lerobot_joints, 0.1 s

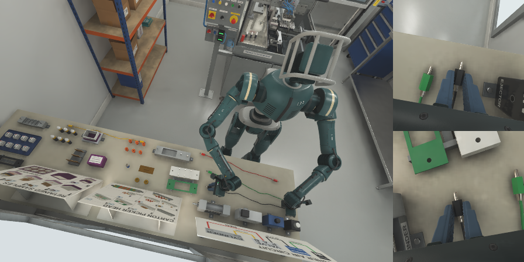R joints 61 31 -77 73 49 -98 -45, 523 -282 17, -3 -43 -90, -100 6 0, 16. L joints 65 17 -81 61 49 -97 -49, 554 196 17, 2 42 -90, 100 -6 0, 15. Torso joints 496. Base. Camera 813 -429 1099, -52 0 -85, -18 98 10
{"right_j1.pos": 61.4, "right_j2.pos": 31.0, "right_j3.pos": -77.4, "right_j4.pos": 72.8, "right_j5.pos": 49.4, "right_j6.pos": -98.3, "right_j7.pos": -45.3, "right_grip.pos": 14, "left_j1.pos": 64.8, "left_j2.pos": 16.7, "left_j3.pos": -80.8, "left_j4.pos": 61.1, "left_j5.pos": 49.2, "left_j6.pos": -96.7, "left_j7.pos": -48.8, "left_grip.pos": 14, "t1.pos": 495.9, "forward.pos": 0.0, "left.pos": 0.0, "turn_left.pos": 0.0}

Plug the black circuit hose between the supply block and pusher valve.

{"right_j1.pos": 61.4, "right_j2.pos": 30.9, "right_j3.pos": -77.4, "right_j4.pos": 72.7, "right_j5.pos": 49.4, "right_j6.pos": -98.3, "right_j7.pos": -45.3, "right_grip.pos": 0, "left_j1.pos": 64.9, "left_j2.pos": 16.7, "left_j3.pos": -80.8, "left_j4.pos": 61.0, "left_j5.pos": 49.2, "left_j6.pos": -96.7, "left_j7.pos": -48.8, "left_grip.pos": 0, "t1.pos": 495.9, "forward.pos": -0.1, "left.pos": -0.1, "turn_left.pos": 0.0}
